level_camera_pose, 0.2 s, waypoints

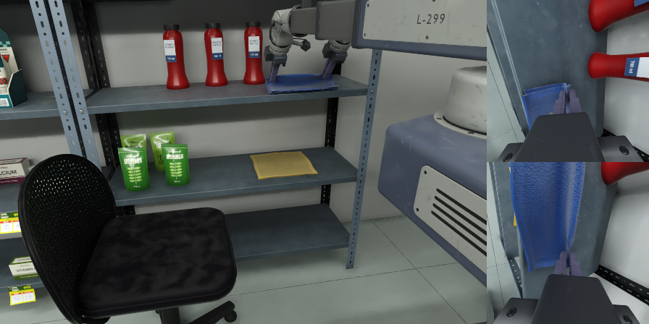R 285 183 1171, -10 75 66, -11 -67 74, 6. L 94 183 1142, -10 75 66, -11 -66 74, 6. Camera 1028, -1 40 92, 100 3 0
R571546543490575566489433574006 L523546536490575566489434574006

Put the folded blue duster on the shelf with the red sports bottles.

R570549550490580560488439579000 L522549543491579560488439579004
